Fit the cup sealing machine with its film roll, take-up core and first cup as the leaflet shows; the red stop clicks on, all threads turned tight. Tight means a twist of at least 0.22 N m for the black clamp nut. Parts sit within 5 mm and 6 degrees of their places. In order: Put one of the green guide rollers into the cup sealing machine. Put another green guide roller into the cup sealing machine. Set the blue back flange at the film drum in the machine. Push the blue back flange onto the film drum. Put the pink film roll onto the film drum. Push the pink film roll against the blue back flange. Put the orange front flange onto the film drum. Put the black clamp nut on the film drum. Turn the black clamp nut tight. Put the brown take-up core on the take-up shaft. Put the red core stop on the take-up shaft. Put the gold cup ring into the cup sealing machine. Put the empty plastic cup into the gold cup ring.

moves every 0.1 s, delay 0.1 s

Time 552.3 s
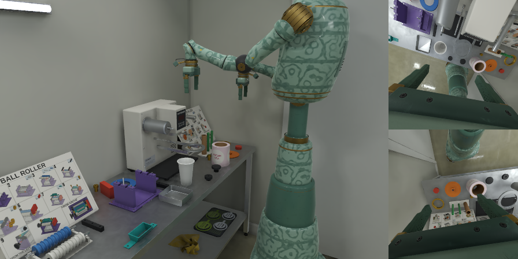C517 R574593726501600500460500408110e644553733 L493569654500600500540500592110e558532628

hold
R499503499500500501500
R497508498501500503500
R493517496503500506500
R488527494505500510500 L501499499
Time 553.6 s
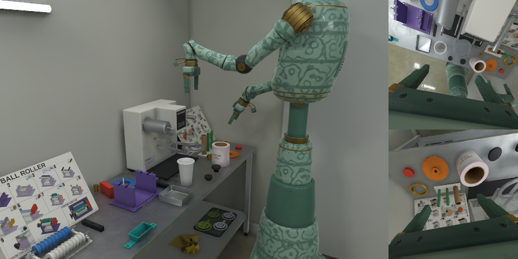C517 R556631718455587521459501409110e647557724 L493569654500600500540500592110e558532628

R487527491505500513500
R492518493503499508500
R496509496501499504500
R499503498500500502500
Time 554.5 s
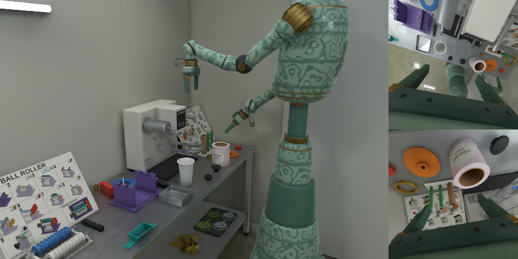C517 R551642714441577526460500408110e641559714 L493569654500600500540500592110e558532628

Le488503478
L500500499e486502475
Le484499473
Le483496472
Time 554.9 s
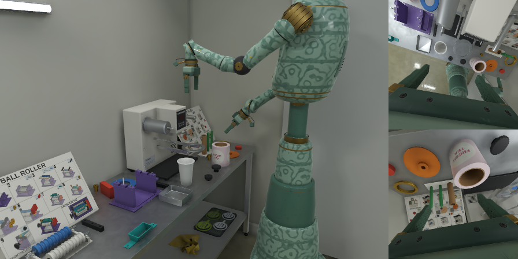C517 R551642714441577526460500408110e641559714 L493569654499600499540501592110e554533620

Le482492472
Le482489473
Le481486474
Le481483475
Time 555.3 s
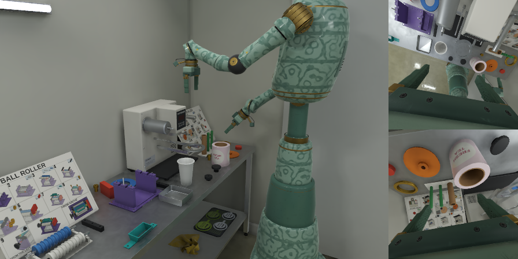C517 R551642714441577526460500408110e641558714 L492569654499600499540501592110e547530609

Le481479477
L501499500e483477480
Le484476483
Le485474486
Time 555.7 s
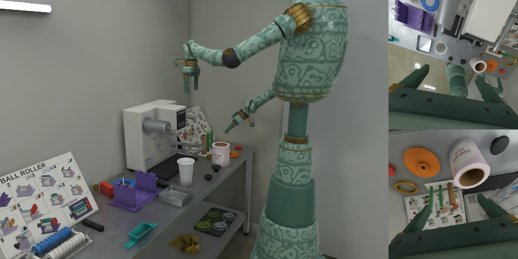C517 R551642714441577526460500408110e641558714 L493569654499600499540501592110e539522600

Le486473489
Le487472492
Le488471494
Le490470496
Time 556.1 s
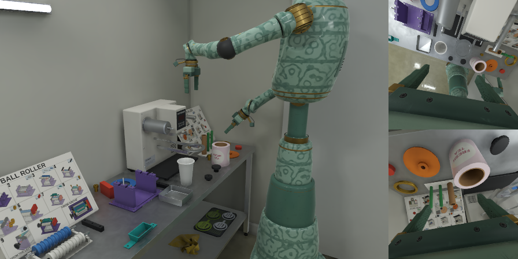C517 R551642714441577526460500408110e641559714 L493569654499600499540501592110e532508594

L500499499e493478499
hold
hold
hold
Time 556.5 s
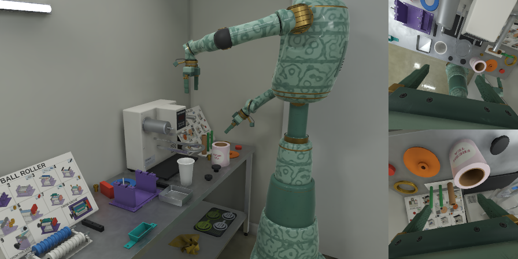C517 R551642714441577526460500408110e641559714 L493569654500600500540500592110e530502594

hold
hold
R500499500e501503504 Le499502500
Re503506505 Le499503499
Re505509505 Le499504499
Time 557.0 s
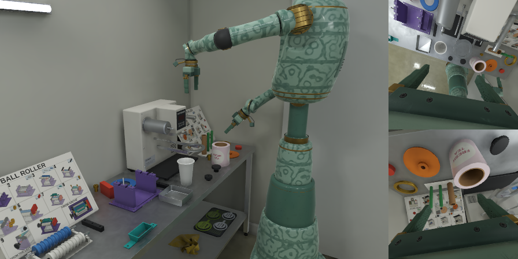C517 R551642714441577526460500408110e641559714 L493569654500600500540500592110e530503594

Re506510504 L501498500e499504499
Re506511504 Le498505499
Re507513504 Le498505499
R500499501e507515504 L500499500e498506499
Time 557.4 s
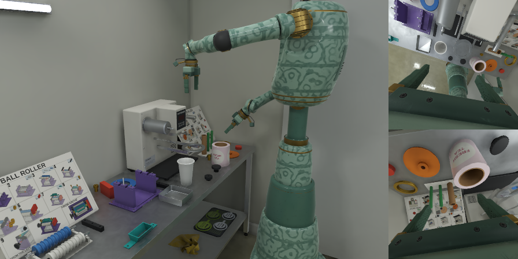C517 R551642714441577526460500408110e643563716 L493569654500600500540500592110e530504593

Re508516504 Le498508499
Re508517504 Le498508499
Re508518505 Le498509499
Re507519505 Le498509499
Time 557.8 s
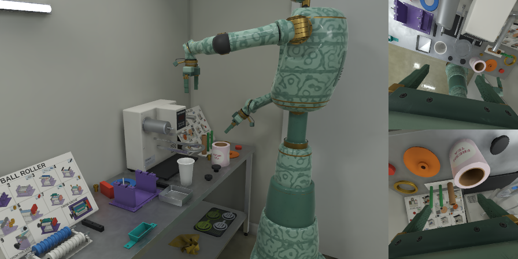C517 R551642715442577526460500408110e646570718 L493569654500600500540500592110e529507592

R500499500e507520504 Le498509499
Re507521503 Le498509500
Re506521503 Le498509500
Re505521503 Le498509500
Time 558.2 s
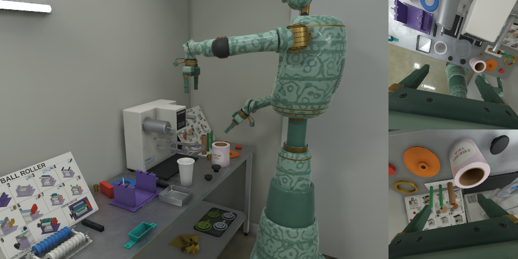C517 R551642714441577525460500408110e649578720 L493569654500600500540500592110e528511591

Re504521502 Le498509500
Re504521501 Le499509500
Re504521501 Le499510501
R501500500e503521501 Le499509501
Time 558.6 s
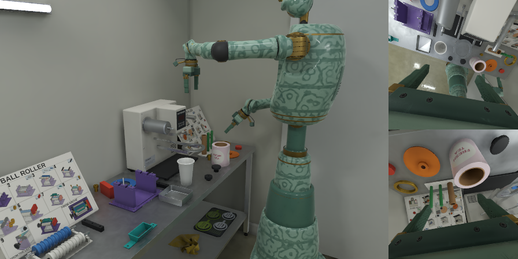C517 R551642714441577525460500408110e651587721 L493569654500600500540500592110e527515591

Re502521500 Le499509501
Re501521500 Le499509501
Re501521499 Le499509501
Re500521499 Le499509501
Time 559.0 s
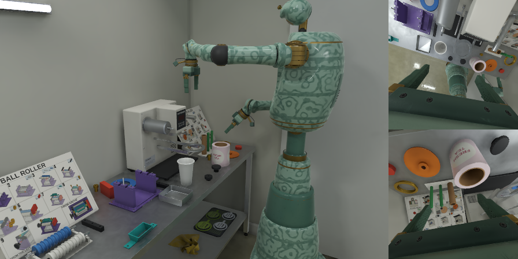C517 R551642714441577525460500408110e652596721 L493569654500600500540500592110e527519591

Re499521499 Le499508502
Re499521498 Le499508502
Re499522498 Le499508502
Re498522498 L500500500e499508502
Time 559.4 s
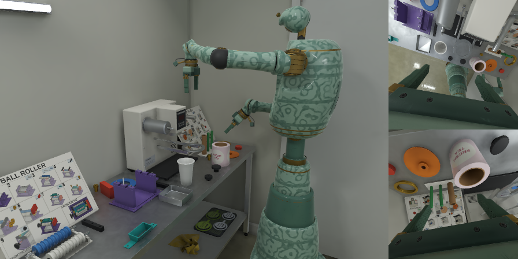C517 R551642714441577525460500408110e652605721 L493569654500600500540500592110e526523591

R500500500e497522497 Le499509502
Re497521496 Le500508502
Re497517497 Le500507502
R501500500e498513497 Le500505502
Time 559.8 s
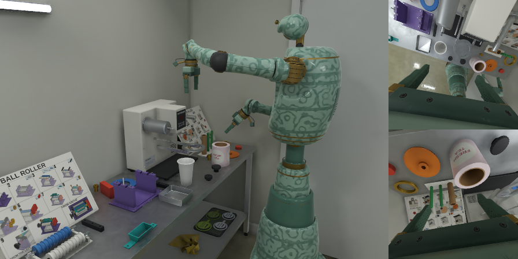C517 R551642714441577525460500408110e651614720 L493569654500600500540500592110e526526591

Re498511498 L501500500e500504502
R501501500501501500500e498510498 Le500504501
Re498507498
L500501500
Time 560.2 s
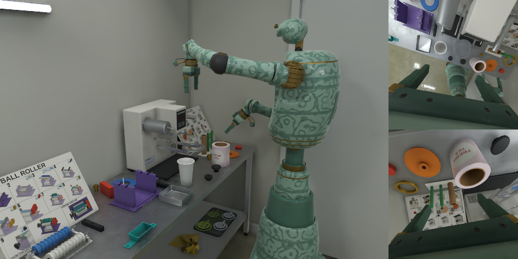C517 R551642714441577526460501408110e650619719 L493569654500600500540500592110e526528592

R500500500
hold
L501500500
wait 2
R498500504499499499500 L503504499
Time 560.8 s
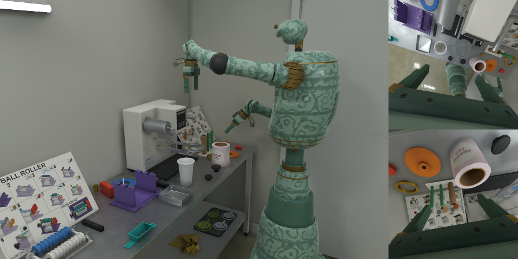C517 R551642714441577526460501409110e650620718 L493569654500600500540500592110e526529592

R494500510499497497488 L506510498
R489500520499495495500 L511520497
R485500529498493492462 L516529495
R481499537497491490500 L520536494
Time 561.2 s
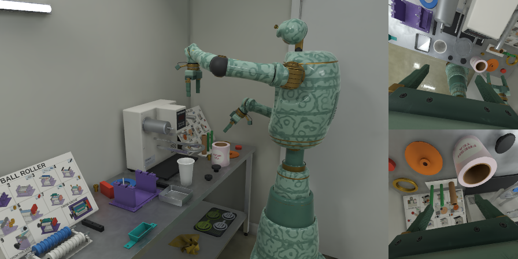C517 R547643722446581521466502406068e645618724 L497577653500600500540500592110e526533588

R478499541497489488474 L522541493
R477499543497489488500 L524543493
R477498544497489488500 L524543493
R478498544498489488500 L524543493e501526489
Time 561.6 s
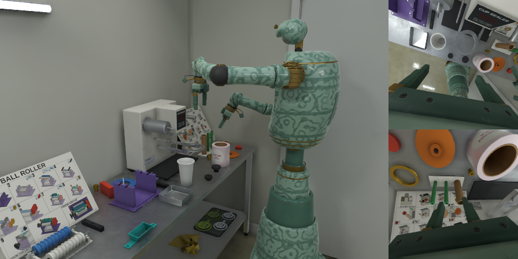C517 R538643738456589511480502402042e634613733 L505593651499600500540500592110e526540582

R478498543498489488500 L524543493e502528490
R479500541497490489500 L525544493
R481502536498491490500 L524542493
R487510526499493492500 L525543492
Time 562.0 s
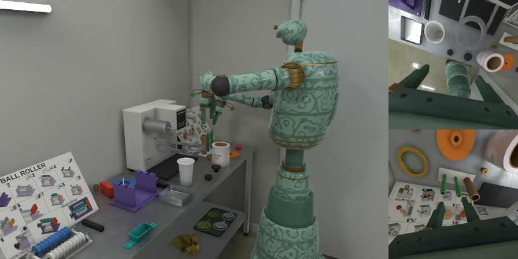C517 R528643756471596502496500400042e617602742 L515611648500600500540500592110e527551577

R492516517499496495500 L524542493
R497521509500498498500 L525543493
R499522503 L524542493
R501518500 L522538494500500500500
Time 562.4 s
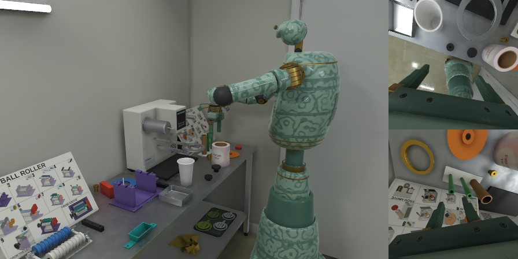C517 R525650763478598499502499400042e607594743 L526630645500600500540500592110e529561575

R501511499 L519533494
L514523496
L509514498
L504506499
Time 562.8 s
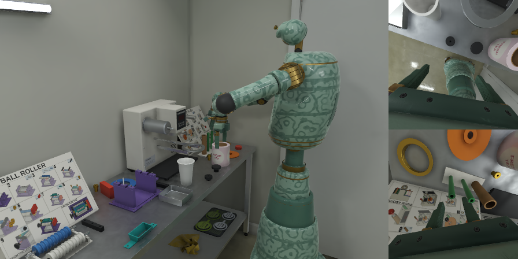C517 R525654762478597499502500400042e607595742 L533642643500600500540500592110e531570574

hold
R500500500
hold
R500500500500500500497 L500500500
R501501500
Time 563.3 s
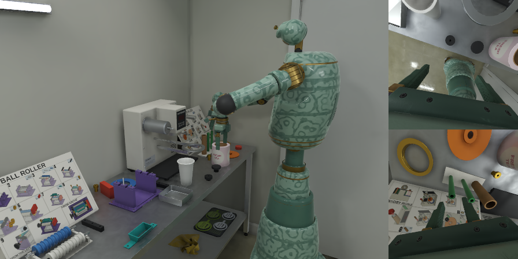C517 R525654762478597499501500400042e607595742 L533643643500600500540500592110e532571573

R501502500
R501503500
R501504500500500500496
R501505500
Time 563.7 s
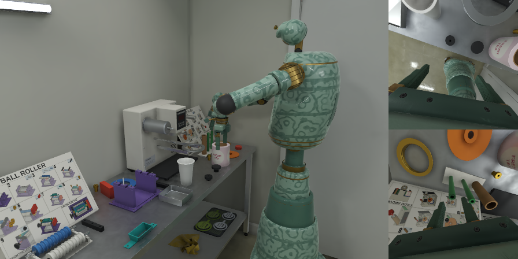C517 R525655763478597499501500400039e607595742 L533643643500600500540500592110e532571573

R501506500
R501505500
R501505500501501500497
R501505500
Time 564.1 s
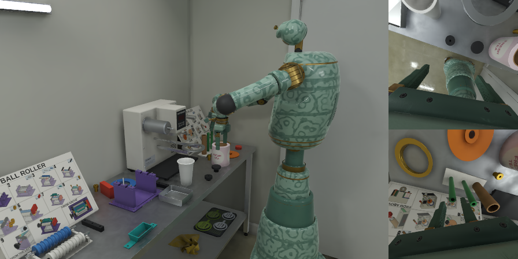C517 R526657763478597499501500400035e606595742 L533643643500600500540500592110e532571573

R501505500500500500500
R501505500
R500505499500500500497
R500505499
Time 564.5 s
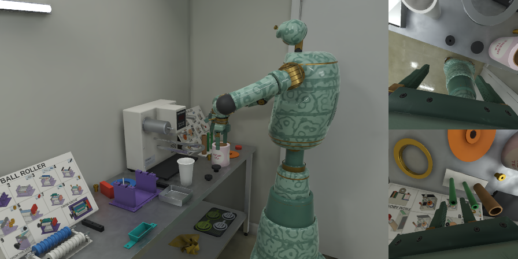C517 R526659763478597500501500400032e606595741 L533643643500600500540500592110e532571573

R500505500
R500505500
R500505500
R500505500
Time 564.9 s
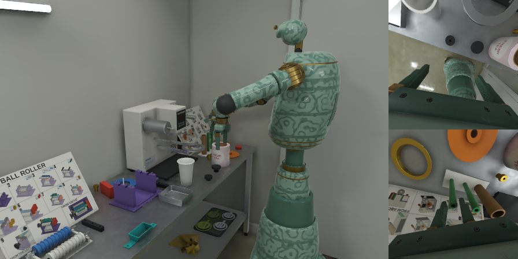C517 R526662763478598500501500400029e606595741 L533643643500600500540500592110e532571573

R501505500500500501497
R501504500
R501504500500500500500
R500504500
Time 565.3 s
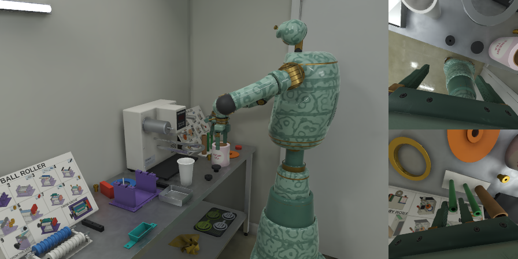C517 R526664763477597500501500400026e606595740 L533643643500600500540500592110e532571573

R500503500
hold
hold
R500500500500500500474
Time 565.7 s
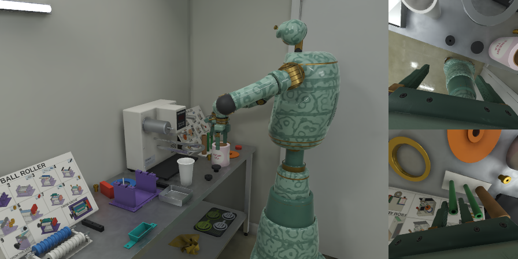C517 R526666763477597500501500400026e605595740 L533643643500600500540500592110e532571573

hold
hold
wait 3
R501495500
R501490500
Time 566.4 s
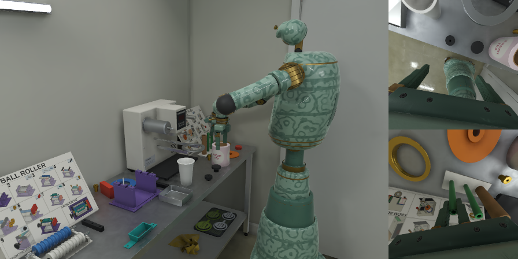C517 R526666763478597500501500400017e604595740 L533643643500600500540500592110e532571573

R501480500
R502471498
R506466494501500501500
R511465489502500503500
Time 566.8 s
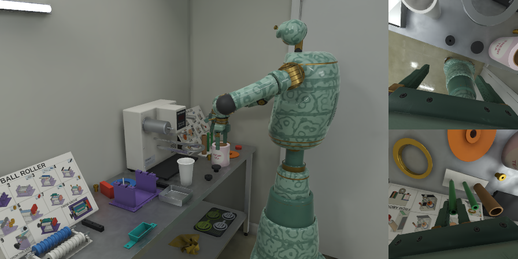C517 R526658763477597500501500400017e607596742 L533643643500600500540500592110e532571573

R520470480503501505500
R528477472504501506500
R533483466504501508500
R534485464505501508500
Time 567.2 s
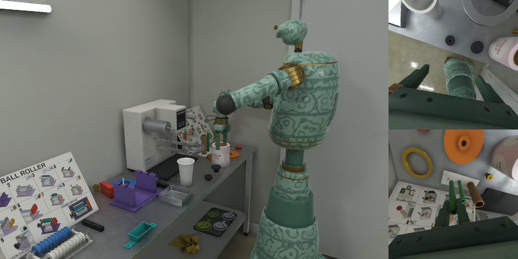C517 R534645755470595505500505400017e621604743 L533643643500600500540500592110e532571573

R533485462505501508500
R531483461505501508500
R528480460506501509500
R524478459506502509500
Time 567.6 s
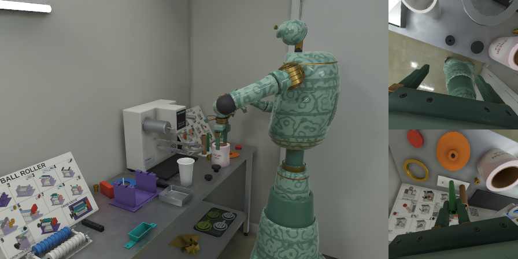C517 R547638739459590513497513401017e638612739 L533643643500600500540500592110e532571573

R517476459505502509500
R509473461505501508500
R499473467505501508500
R492475474504501507500
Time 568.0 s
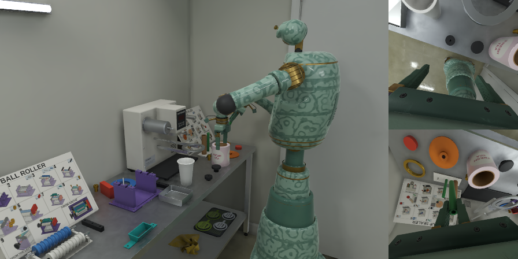C517 R555628723447582521493520402017e644617730 L533643643500600500540500592110e532571573

R490481482503501505500
R491487489502500503500
hold
hold
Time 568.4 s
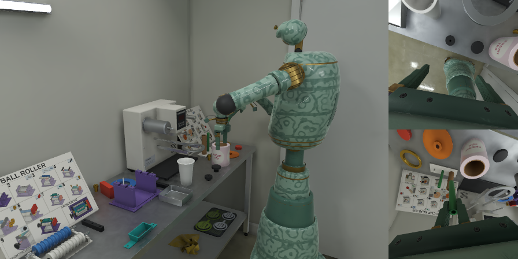C517 R551620715442577525490524403017e638619723 L533643643500600500540500592110e532571573

R500500500
hold
B500501501
B500505508
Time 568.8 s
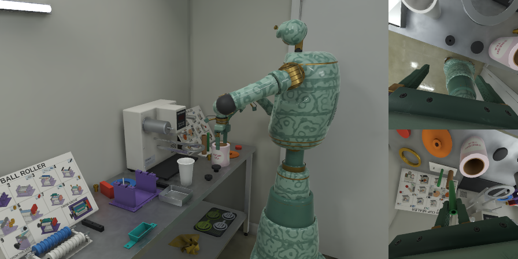C517 R551619715441577525490524403017e638619723 L533643643500600500540500592110e532571573

B500513522
R500499498 B499522538
B498531552
B498537562
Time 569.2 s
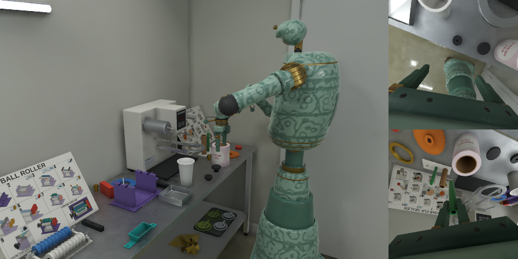C517 R545619705440577521496524403017e631619718 L532643633500600499534501594110e534571563

B498541569
B497543572
B497541570
B497538565
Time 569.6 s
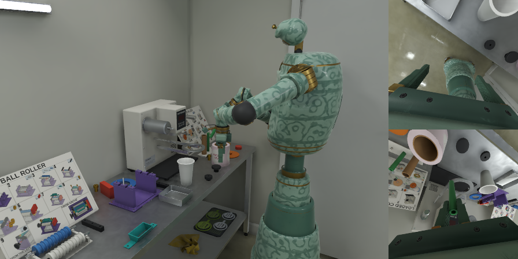C517 R530619670437577510515524404017e612619700 L530643596500600500515500599110e547571529

B498533555
B499526543
B500516527
hold
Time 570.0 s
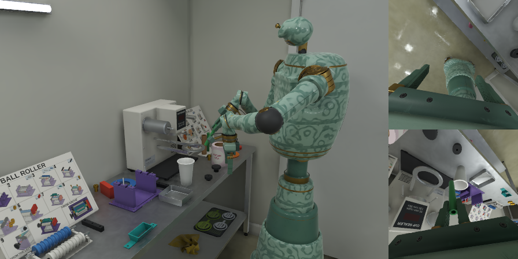C517 R523619638436577499530524408017e599619682 L536643566500600500499500600110e563571502

hold
B500500500
R500500500502499500500
R500501498504498499500
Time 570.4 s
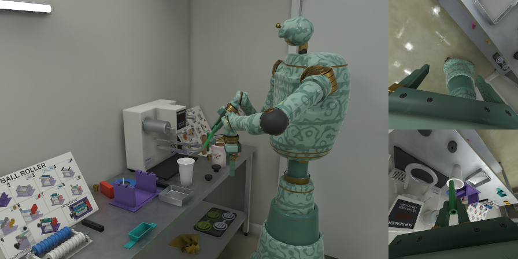C517 R522619636436577498532524408017e597619680 L536643564500600500497500600110e565571499

R498503500507496499500
R497505503511494498500
R497507504514493497500
R497508503516492497500
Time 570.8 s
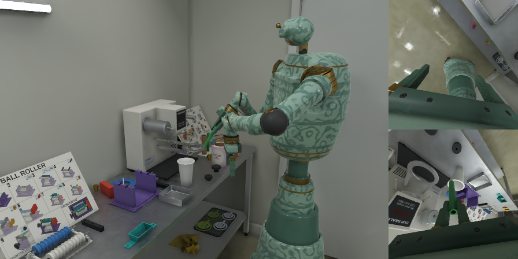C517 R521621636437578502538533413017e595618679 L536643563500600500497500600110e565571499

R496507502516492497500
R496507503516492497500
R496507503516491497500
R496507504517491497500
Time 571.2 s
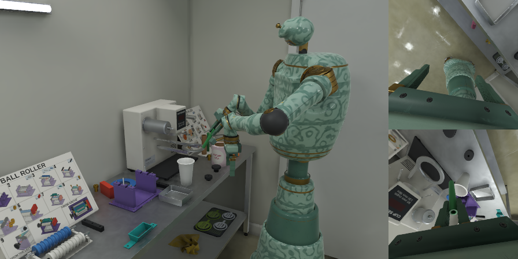C517 R520624637440579513549550428017e591617679 L536643563500600500497500600110e565571499

R497507503516491497500e488495503
R497507502516492497500e488494504
R496506503516492497500e489495502
R495506503516491497500
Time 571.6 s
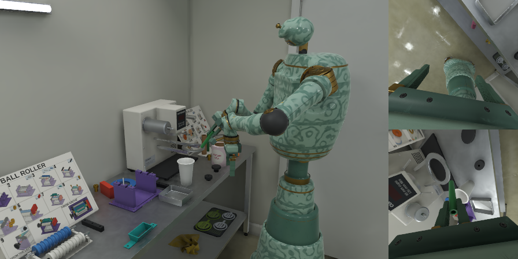C517 R518627638441577524560562449017e586615680 L536643563500600500497500600110e565571499

R495506503516491497500
R496506503516491497500
R496507503516491497500
R496507502517491497500
